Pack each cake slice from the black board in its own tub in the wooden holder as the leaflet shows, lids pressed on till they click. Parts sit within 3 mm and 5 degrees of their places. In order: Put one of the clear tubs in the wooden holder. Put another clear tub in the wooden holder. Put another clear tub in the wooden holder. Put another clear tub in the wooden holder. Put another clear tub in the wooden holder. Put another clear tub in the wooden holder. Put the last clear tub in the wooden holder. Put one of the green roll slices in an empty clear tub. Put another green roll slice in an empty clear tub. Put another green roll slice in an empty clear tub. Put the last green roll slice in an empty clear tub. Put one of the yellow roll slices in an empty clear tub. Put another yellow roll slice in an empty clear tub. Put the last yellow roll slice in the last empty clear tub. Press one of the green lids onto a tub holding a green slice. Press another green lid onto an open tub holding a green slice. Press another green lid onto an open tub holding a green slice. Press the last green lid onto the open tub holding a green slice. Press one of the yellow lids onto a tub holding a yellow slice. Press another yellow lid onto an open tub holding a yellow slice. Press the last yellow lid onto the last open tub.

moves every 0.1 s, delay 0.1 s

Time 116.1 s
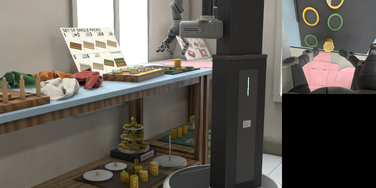C510 R554546881500600499413500550060t500457667i530624657m500541670r470624658e562409810

R500502500
hold
hold
hold
hold
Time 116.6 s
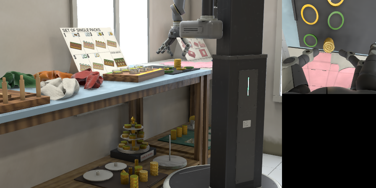C510 R554547881500600500413500550060t500457667i530624657m500541670r470624658e562409810

hold
R499508500t500504495m500495493
R499516500t500504493
R500517500m500495493
R500512500t500502496m500496496
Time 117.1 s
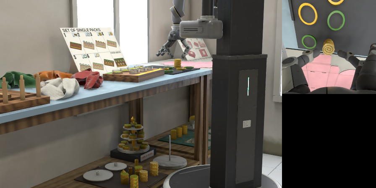C510 R554552881500600500413500550050t500462662i530624657m500536663r470624658e561412812

R500507500t500501497m500496497
R499504500t500501498m500496499
Rt500502499m500494500
Rt500503500m500495500
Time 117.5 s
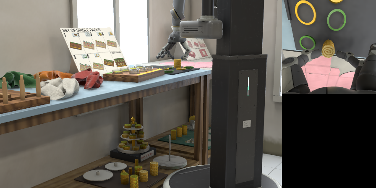C510 R554554881500600500413500550043t500463657i530624657m500530660r470624658e561414813

Rt500504501m500495500
Rm500495500
Rt500506500m500495500
Rt500506500m500495500
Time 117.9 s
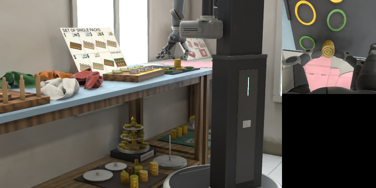C510 R554554881500600500413500550034t500467658i530624657m500525661r470624658e561414813

Rt500501499m500498499
Rt500502498i500495504m500495497r500498502
Ri500493506r500495505
R500499500t500503499i500492506m500495498r500493506
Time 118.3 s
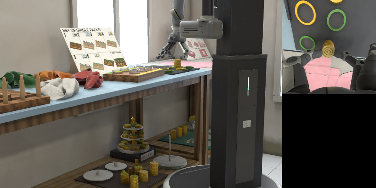C510 R554554881500600500413500550032t500468658i530621660m500524660r470622660e561414813

R500494500i500492506r500494505
R500488499500502500500i500492506r500494504
R496483492500508500500i500492505r500497503
R492481484500515500500t500503499i500493504r500497502
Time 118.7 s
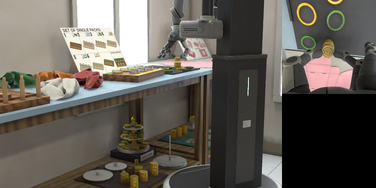C510 R553550879500600500416500555031t500469658i530611668m500523660r470614666e561410810

R488485475500523500500t500504499i500495503m500496499r500495503
R485491469500528500500
R483496466499531500500r500495503
R483499466499532500500i500499501r500495503
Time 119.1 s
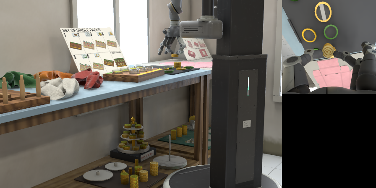C510 R547545867499600500446499584030t500469658i530606670m500523660r470609669e554403800

R483500466499532500500e476493474
R483500465499531499500e476494473
R482500466500531499500e479494474
R482500466500532500500e481494474
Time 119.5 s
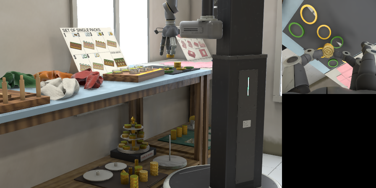C510 R539545851500600500493500600029t500470658i530606671m500523660r470605671e544400788

R483500466499532500500e482496473
R483500466499532500500e482497471
R483500466500532500500
R483500466500532500500
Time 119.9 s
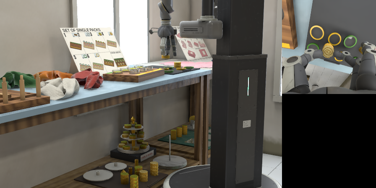C510 R531545836500600500542500591029t500470658i530606671m500522660r470605671e536398775

R483501465499531500500
R483501466499531500500
R483500466500532500500
R483500466500532500500
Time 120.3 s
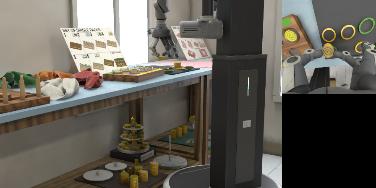C510 R524545821500600500581500559029t500470658i530606671m500522660r470605671e530398760

R482500466500532500500
R482500466499532500500
R483500466499531500500
R483500466500531499500
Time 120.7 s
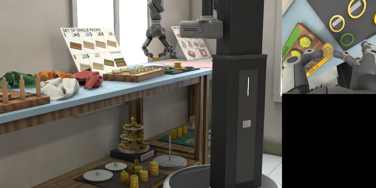C510 R516545805500600500599500513029t500470658i530606671m500522660r470605671e526399744

R483501466500532499500e490510456
R484501468500530500500e493510458
R486503472500526500500
R489505477500522500500
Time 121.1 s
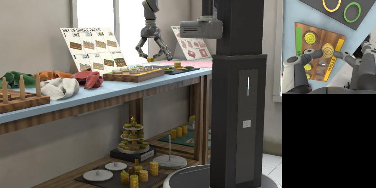C510 R509546791500600500595500468029t500470658i530606671m500522660r470605671e522404725

R493507485500514500500
R496509492499507500500
R499506497
hold
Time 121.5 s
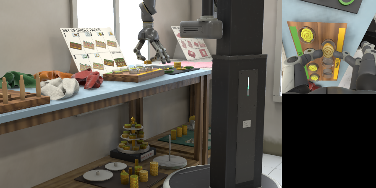C510 R506549786501600500589499454029t500470658i530606671m500522660r470605671e520407721

R501499500500500501500
hold
R500500501
hold
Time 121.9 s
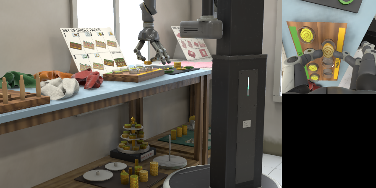C510 R507549786500600500589500454029t500470658i530606671m500522660r470605671e520406721

hold
hold
R500505500500497500500
R501509500500495500500
R501511501500496500500
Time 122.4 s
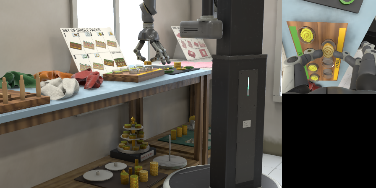C510 R507550786500600500590500457029t500470658i530606671m500522660r470605671e519407723

R501511501500497500500
R500509500
R500505500t500504498m500496499
R500502500
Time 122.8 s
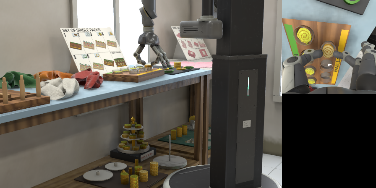C510 R507554787500600500592500460029t500470658i530606671m500522660r470605671e517410724

hold
hold
Rt500502499m500496499
R500499500t500501500m500499500
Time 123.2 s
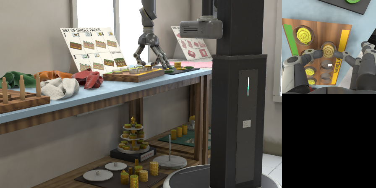C510 R507555787500600500592500460028t500471658i530606671m500523661r470605671e517410724

R500497500t500499500m500501500
R500495500t500497500m500503500
R501491500t500496500m500504500
R501488500t500492501i500507495m500511499r500507496
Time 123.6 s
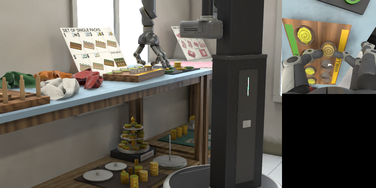C510 R507553787500600500592500460031t500469658i530606671m500524661r470605671e518408724

R500484500t500490508i500513491m500516509r500513491
R500482501500499500500t500491509i500515490r500515490
R504481507501493500500i500511491r500512491
R508481515500486500500i500507494r500507494
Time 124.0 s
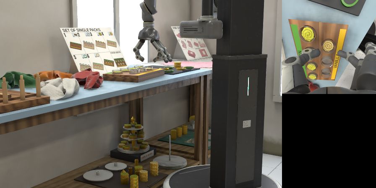C510 R507546787500600500592500462057t500459665i530619662m500540669r470619662e524403723

R512487525500479500500t500498502r500504497
R515493532500473499500t500498501i500503498
R517497534500469499500t500500499r500503497
R517499534500469500500
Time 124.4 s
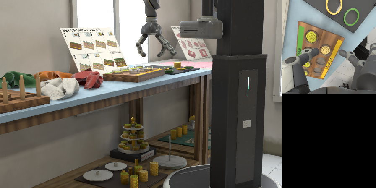C510 R513541799500600500600500497061t500456669i530625657m500541670r470623658e527397737

R518500535500469500500t500501499
R518500535500469500500
R518500535500469500500
R517499535500469500500
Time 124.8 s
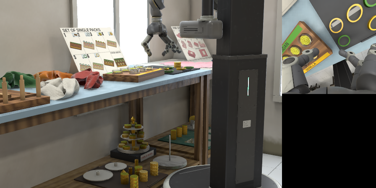C510 R521541815500600500589500545061t500457667i530625657m500541670r470625657e531395755

R517499534500469500500
R518500534500469501500
R518500535500469501500
R518499535501469500500
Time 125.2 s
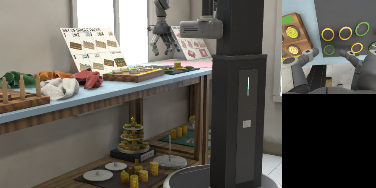C510 R529541830500600499557501582061t500457667i530625657m500541670r470625657e538395770

R518499534501469500500
R518500534500469500500e512505527
R518500535500469500500
R517500535501469500500
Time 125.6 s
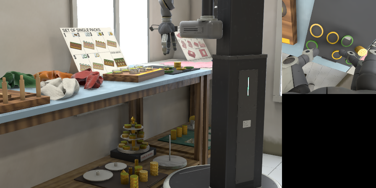C510 R536541846500600499512501599061t500457667i530625657m500541670r470625657e544397783

R517500535501469500500
R518500535500469500500
R518501535500469500500
R518503534500469500500
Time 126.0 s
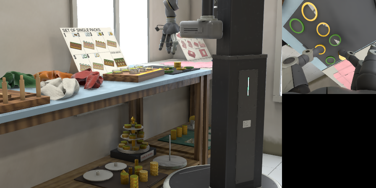C510 R544541862500600499463501593061t500457667i530625657m500541670r470625657e552401795

R518506534501470501500
R516510533501471501500
R514515527501475500500
R510518521501482500500
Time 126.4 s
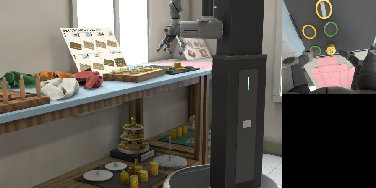C510 R552545876500600499425500566061t500457667i530625657m500541670r470625657e559408807

R506517512501490500500
R503513505500496500500
R500506500
R500501500
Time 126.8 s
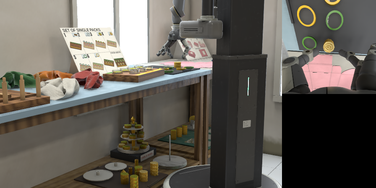C510 R554551881500600499417501555061t500457667i530625657m500541670r470625657e561412812

hold
hold
hold
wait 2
R500508500t500504495m500495493
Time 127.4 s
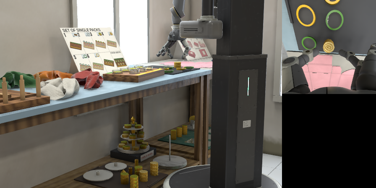C510 R554551881500600499417500556061t500457667i530625657m500541670r470625657e561412812

R499516500t500505493
R499517500m500495493
R500513500t500502496m500496496
R501508499m500496497
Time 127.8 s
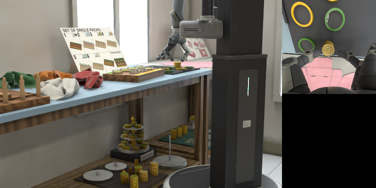C510 R554558881500600499417501556048t500463660i530625657m500534662r470625657e560416814

R500503500t500501498m500496499
Rt500502499m500495500
Rt500503500m500495500
Rt500503500m500494499
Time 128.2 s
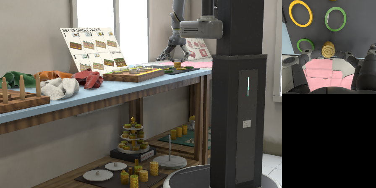C510 R554559881500600499417500556041t500464658i530625657m500529661r470625657e560416815

Rt500503500m500494499
Rt500505500m500495500
Rt500506500m500495500
Rt500501500m500499500
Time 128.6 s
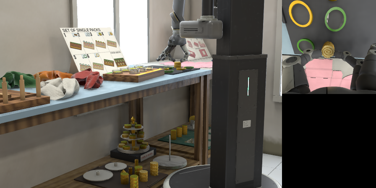C510 R554559881500600500417500556033t500468659i530625657m500525661r470625657e560416815

Rt500502499i500498502m500496498r500496503
R500501500i500494505m500495497r500493506
R500500500t500503499i500493506m500494498r500493506
R500495500i500493505m500495498r500492506
R500488498501499500500i500493505r500492506
